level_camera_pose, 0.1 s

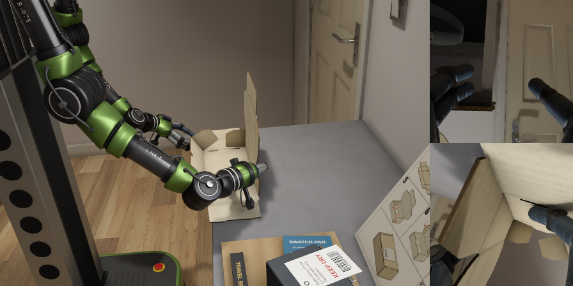R 46 605 939, 26 48 84, -91 40 5, 64, tips 0 -21 147, 12 37 146, -12 83 143. L -144 674 1294, 82 57 5, -3 -4 100, 60, tips 0 39 146, 12 -38 146, -12 -38 146. Base. Camera 1423, -4 47 88, 100 9 0
R511651485526548584409540505064t500500500i500500500m500500500 L464669573582557505497496600060t500500500i500500500m500500500 B500500500

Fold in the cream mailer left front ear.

R511650485526548584410543504065t500501499i500509501m500494503
